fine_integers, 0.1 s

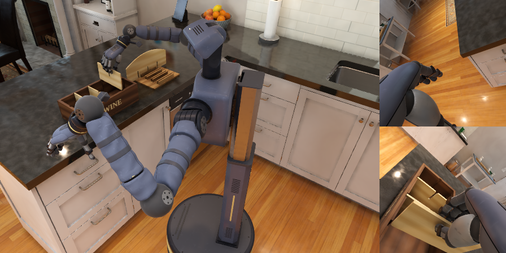R 618 -203 1115, 17 12 -98, 41 90 18, 1, tips 16 44 123, 23 59 123, 4 60 127, -12 65 122, -28 67 109. L 368 487 1218, 0 0 -100, -100 0 0, 96, tips 15 12 123, 21 -106 124, 4 -106 125, -13 -107 122, -28 -104 102. Base. Camera -163 1043 1860, 22 -76 -62, -96 -28 1
61839,-20325,111493,6447,29212,2296,75,1561,4372,12256,2259,5887,12287,385,6006,12668,-1245,6535,12182,-2771,6739,10919,36839,48729,121809,22204,-22225,-5,9600,1500,1197,12309,2112,-10564,12424,400,-10618,12530,-1257,-10691,12154,-2815,-10436,10223,0,0,0

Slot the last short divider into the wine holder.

61855,-20315,110980,6434,29212,2303,0,1755,6427,11222,2134,4872,11890,424,5168,12319,-1247,6498,12179,-2763,6725,10917,36856,48748,121796,22204,-22225,-4,9600,1500,1197,12309,2112,-10564,12424,400,-10618,12530,-1257,-10691,12154,-2815,-10436,10223,-1,0,-3
